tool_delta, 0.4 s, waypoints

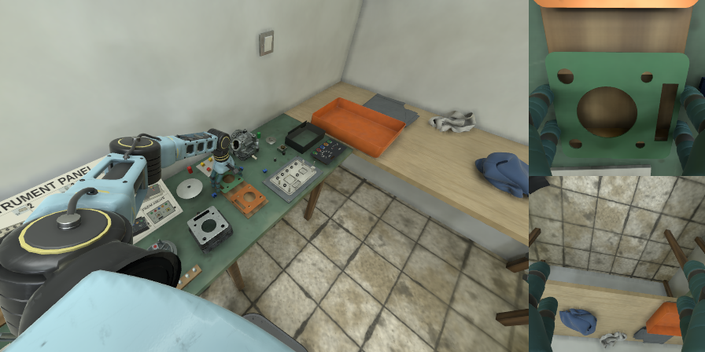R 481 324 57, 17 94 29, -85 0 52, 112, tips 19 -66 131, 19 66 131, -19 66 131, -19 -66 131. L -165 658 555, 1 100 0, -72 1 -70, 105, tips 19 61 132, 19 -61 132, -19 -61 132, -19 61 132. Base. Head 31 49. Camera 1462, 0 75 66, 100 0 0

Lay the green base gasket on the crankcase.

R500500500500500500500t500500500i500500500m500500500r500500500 L490581361500499469485t500491503i500514503m500513503r500487503
